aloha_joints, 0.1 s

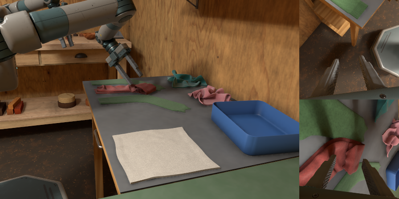R joints 106 1 -117 95 -98 100 58, 635 -67 857, 37 -58 -72, 39 -61 69, 63. L joints 111 81 -87 134 109 -84 1, 421 335 970, 19 -29 -94, -82 -57 0, 48. Torso joints 567. Base. Camera 76 -1135 1203, 48 80 -35, 86 -51 3
[1.939, 1.413, -1.512, 2.347, 1.910, -1.474, 0.017, 0.38, 1.859, 0.024, -2.038, 1.662, -1.719, 1.743, 1.012, 0.50, 0.567, 0.000, 0.000, 0.000]

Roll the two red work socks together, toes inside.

[1.939, 1.414, -1.512, 2.347, 1.910, -1.475, 0.017, 0.38, 1.865, 0.127, -1.952, 1.673, -1.657, 1.665, 0.921, 0.50, 0.567, 0.000, 0.000, 0.000]
